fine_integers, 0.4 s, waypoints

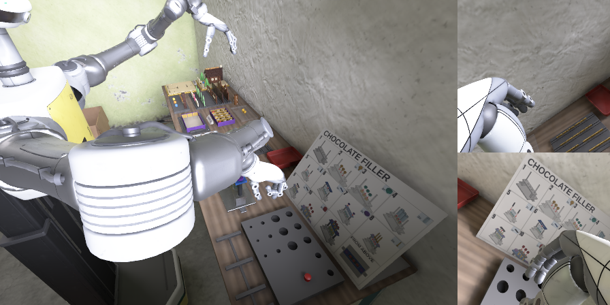R 616 -283 178, 0 0 -100, 99 -11 0, 29, tips 15 28 134, 26 73 135, 7 73 135, -11 44 71. L 656 250 472, 0 0 -100, -100 0 0, 104, tips 9 10 133, 25 -112 135, 6 -113 135, -11 -113 131. Base. Camera 371 -698 697, 24 76 -60, 94 -33 -4
61581,-28314,17792,23432,20914,-14,2903,1485,2802,13415,2556,7318,13548,703,7333,13543,-1055,4362,7120,65614,24968,47238,22204,-22197,-24,10370,877,990,13310,2491,-11247,13484,647,-11254,13532,-1139,-11330,13127,0,0,0

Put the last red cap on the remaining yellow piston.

64110,-43219,10417,23372,20933,-15,2867,1530,2780,13421,2554,7324,13546,701,7339,13540,-1062,4368,7082,65603,24936,47248,22204,-22194,-26,10370,877,990,13310,2492,-11247,13484,647,-11254,13532,-1139,-11330,13127,-1,9,1
